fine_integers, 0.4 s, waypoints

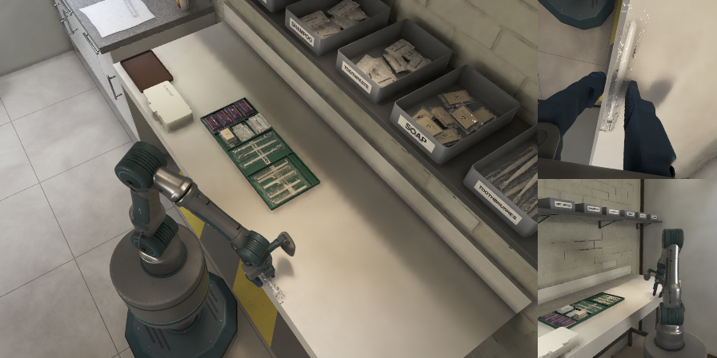R 284 -322 12, 22 0 -98, 98 1 22, 34. Base. Camera -61 -843 1422, 32 49 -81, 84 -55 0
28400,-32230,1180,20932,21089,2298,3397,0,0,0

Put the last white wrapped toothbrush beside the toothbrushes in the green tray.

27883,-32280,933,19218,19323,5042,3397,-12,0,-3
